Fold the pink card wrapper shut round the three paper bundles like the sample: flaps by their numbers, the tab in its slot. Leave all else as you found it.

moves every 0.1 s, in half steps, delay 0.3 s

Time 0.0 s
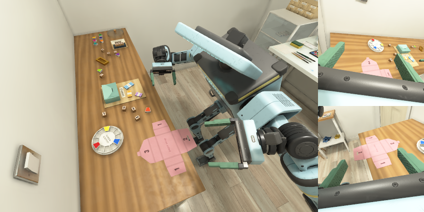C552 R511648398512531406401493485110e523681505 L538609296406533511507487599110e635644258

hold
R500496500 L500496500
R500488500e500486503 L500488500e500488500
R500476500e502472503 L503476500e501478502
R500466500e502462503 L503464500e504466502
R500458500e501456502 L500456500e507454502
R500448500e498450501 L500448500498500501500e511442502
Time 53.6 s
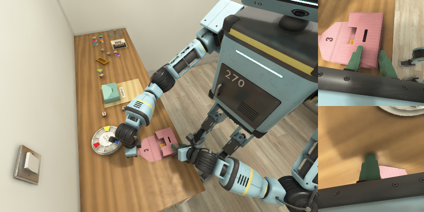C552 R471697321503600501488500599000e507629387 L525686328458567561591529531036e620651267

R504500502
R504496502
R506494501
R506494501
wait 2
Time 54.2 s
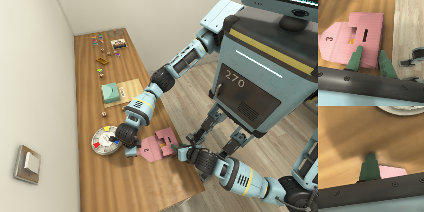C552 R471696322502600501488499599000e507629388 L525686328458567561591529530036e620651267

R504500499
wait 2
R507498500500500500500
R513494500498498501500
R516494501498494501500
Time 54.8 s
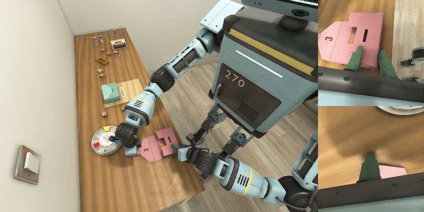C552 R472696322502600501488499599000e507629388 L525686328458568561591529530036e620651267

R521498502498490501500
R527502500500484500500
R532508499500480497500
R533514498501478494500
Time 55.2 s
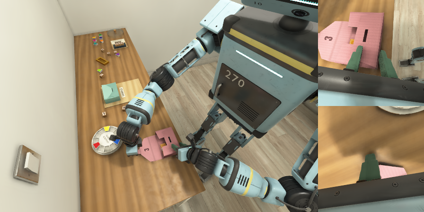C552 R472694322500600500486500599000e506630391 L526686328459568561591528530037e620650267

R517512500500480497500
R509506498499486498500
R504502499500494500514
R497490500500500503500
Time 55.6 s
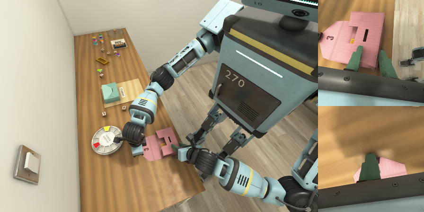C552 R478696322500600500470500595000e507632393 L525686328458568561591529530036e620651267

R492478499498500507540
R485482496499500506536
R484494495
R487510492
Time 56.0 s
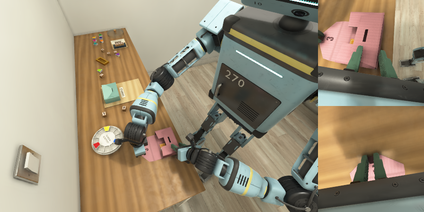C552 R478694322499600499468500595021e506631394 L525686328458567561591529531036e620651267

R490522497499500498496
R500522500
R510516503498500501485
R510508503
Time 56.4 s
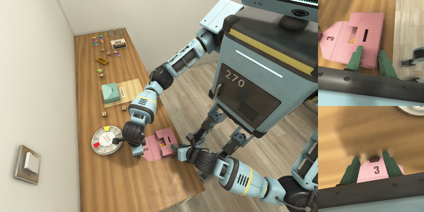C552 R475694320497600499468500595050e506630391 L525686328458567561591529531036e620651267

R508504504
hold
R506502501
hold
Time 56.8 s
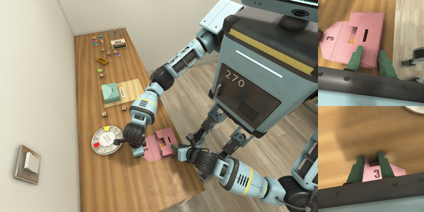C552 R476697321496600498468501595031e507632393 L525686328458567561591529531036e620651267

hold
hold
hold
hold
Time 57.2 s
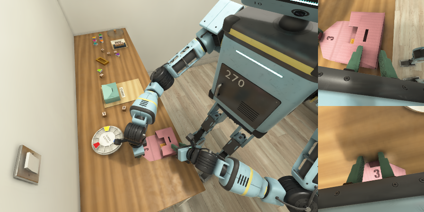C552 R476697321496600498468500595031e507632393 L525686328458567561591529531036e620651267

R498502501502504499500
R495502504502506499500
R494502505499506498500
R495502506
R500502507 L498506501
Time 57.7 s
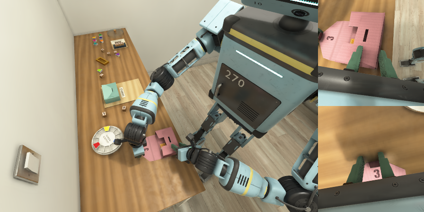C552 R476697321496600499469500595031e507632393 L525686328458567561591529531036e620651267

R508502507 L498508501
Re505510504 L500508500
R507500500502500499500
R507496500502500496500
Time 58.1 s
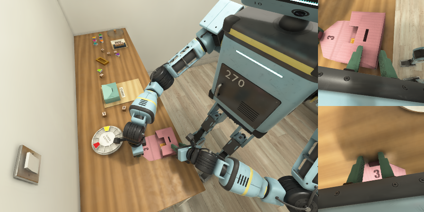C552 R476697322497600498471501596031e506632395 L525686328458567561591529531036e620651267

R507486500
R510474500501500494500
R516464501501500494500
R525460504501500494500
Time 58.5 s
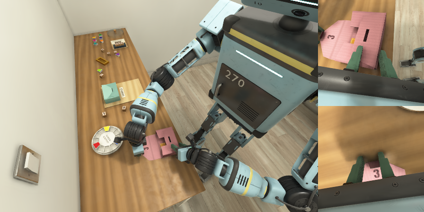C552 R476696323497600499471500596031e507633395 L525686328458567561591529531036e620651267

R536462505502500496488
R548470507500500497500
R553482508500500497469
R558496507
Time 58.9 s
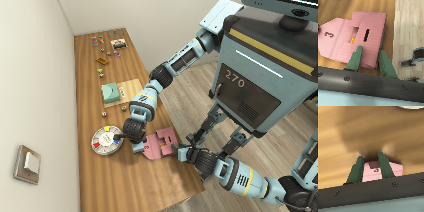C552 R479688324499600499471500596032e505631397 L525686328458567561591529531036e620651267

R554512505
R529534496502500489500
R505558484506500481500
R496580481507500475500
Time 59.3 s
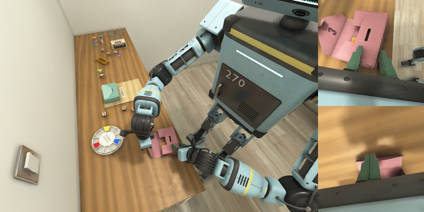C552 R489682325499600500471500596000e505633401 L525686328458567561591529530036e620651267

R505596484505498474500
R499502496500500500510 L495502494500500500500
R511480502499500506505
R486462498
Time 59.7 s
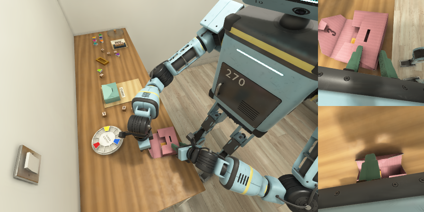C552 R484686323508600503472500596000e506630392 L526687329459567561591529530037e620650267

hold
hold
hold
hold
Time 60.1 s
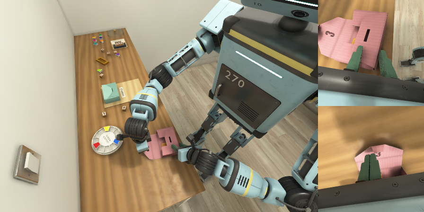C552 R485685323507600503471499596000e505631395 L525686328458567561591529530036e620651267

hold
hold
R497502500
R484500499498506501500
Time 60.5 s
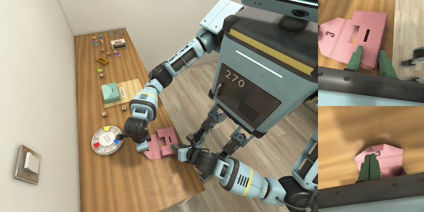C552 R485685323507600503471499596000e505630395 L525686328458567561591529530036e620651267

R468496497498510504500
R457502499498506504500
R457512499498502504500
R471528501 L501508502
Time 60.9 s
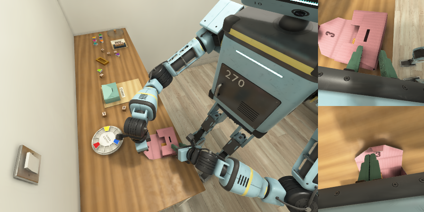C552 R481684323506600502475500597000e504629394 L525686328458567561591530530036e620651267

R490542500 L501512502
R505546504500500497500
R512536503501500494500
R514518502
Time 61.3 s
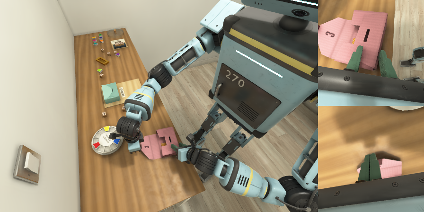C552 R475688323504600501476500597000e505628392 L525687328458567561591530530036e620651267

R512504503500500497500
R514494505502500493500
R514486505503500488500
R518482504504500485500
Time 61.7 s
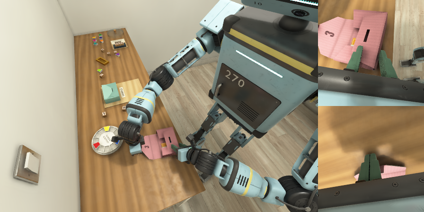C552 R477694323506600501476501597000e506630392 L525687328458567561590530530036e620651267

R522478503504500482500
R526480505505500484500
R526482505503500488500
R529486506e507510512
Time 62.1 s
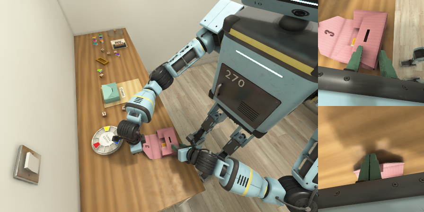C552 R481690324517598504476500597000e506629391 L525687328458567561590530530036e620651267

R532490506498500501500
R536494505498500511500
R535500504498500517500
R523500501497500512500
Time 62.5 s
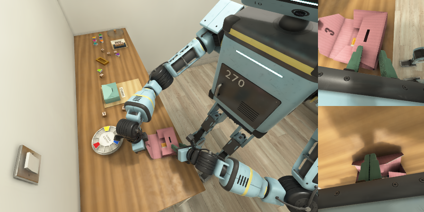C552 R487686325522597505476501597000e506631394 L525687328458567561591530530036e620650267

R508502501
hold
hold
R508494501494500499500
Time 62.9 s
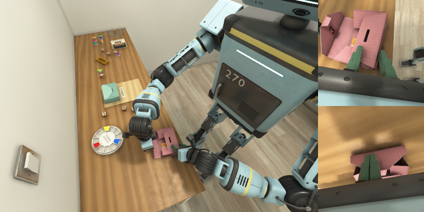C552 R493686326513599503476500597000e507634399 L525687328458567561591530530036e620650267

R517486502487500500500
R525484507480502503500
R532486509474504502500
R534488509471502501500 L500504500
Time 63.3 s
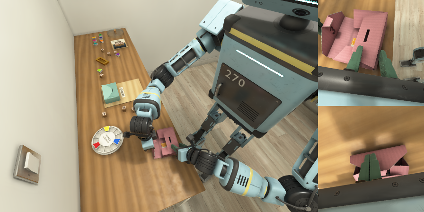C552 R494685326513599500476503597000e507635402 L525687328458567561591530530036e620650267

R534490509471502501500 L500502500
R532496509472502503500 L500500500
R529498509475502503500 L500498500
R528502507481500504500
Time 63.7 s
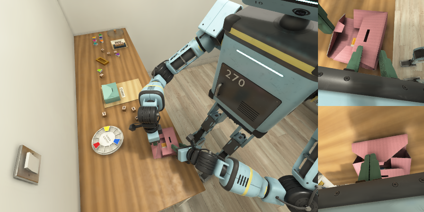C552 R502682328511597478478524594000e509641415 L525687328458567561591530530036e620650267

R521502505486500505500
R515502504
R510502503498500501500
hold
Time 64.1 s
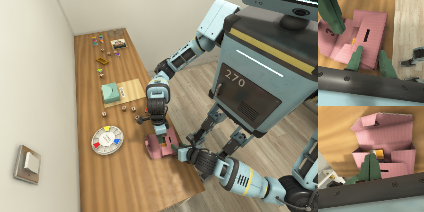C552 R508682330508593463477537590000e512644425 L525687328458567561591529530036e620650267

hold
hold
hold
hold
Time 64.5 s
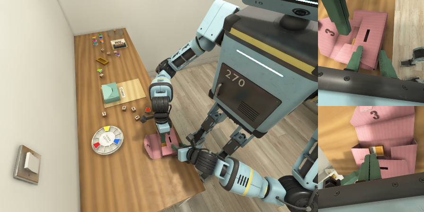C552 R509682330507592463477538590000e513645426 L525687328458567561591529530036e620650267

hold
R498502501
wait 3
R477488492514500502500
R452478486527500503500
R431472477532500503500 L500502500
R418482476534500505500
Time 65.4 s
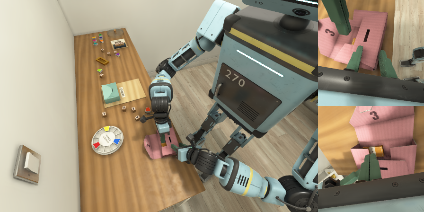C552 R507681330507594466477534591000e512644424 L525687328458567561591529530036e620650267

R413494477531500505500
R418510481528500504500
R435528483521500502500
R456544488513500500500
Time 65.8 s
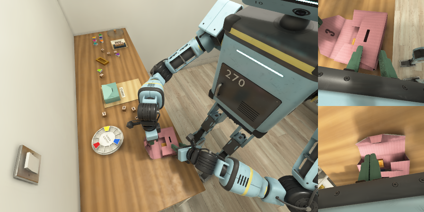C552 R490678325504599490476511596000e505634405 L525687328458567561591529530036e620650267

R481558494506500495500
R500562500502500493500
R519556506501500492500 L500506500
R532542509502500489500 L500508500
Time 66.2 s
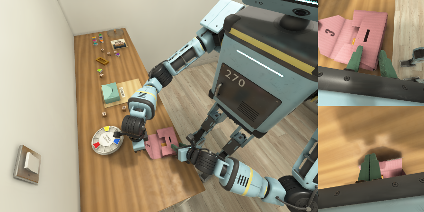C552 R480686322505600501476500597000e505629394 L525687328458567561591529530036e620650267

R535526507502500486500
R532514506503500488500
R526506505503500488500
R519506506503500490500
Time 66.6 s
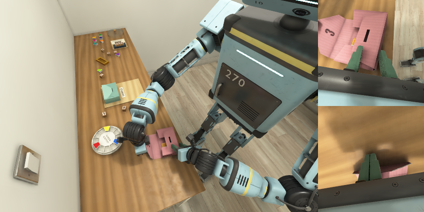C552 R485695324514599503476501597000e508633393 L525687328458567561591530530036e620650267

R510504503
hold
hold
R500500500
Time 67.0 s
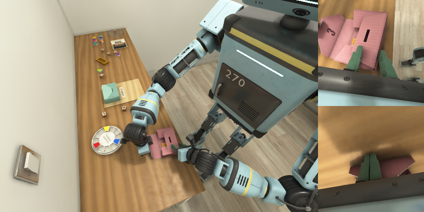C552 R490696325520598505476500597000e509634393 L525687328458567561591530530036e620650267

hold
R507502502499500506500
R511502504497500510500
R514500505
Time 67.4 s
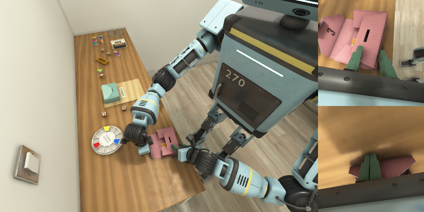C552 R490696325520598505476500597000e509634393 L525687328458567561591530530036e620650267

R510500503
R508498501501498494500
R510496500501500492500
R509490498497500492500
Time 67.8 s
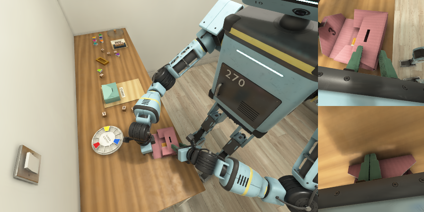C552 R491696326515599503476501597000e509635396 L525687328458567561591529530036e620650267

R512486499489502496500e503512520
R516480498479502498500e504522542
R519476498474504502500
R520478500472504506500
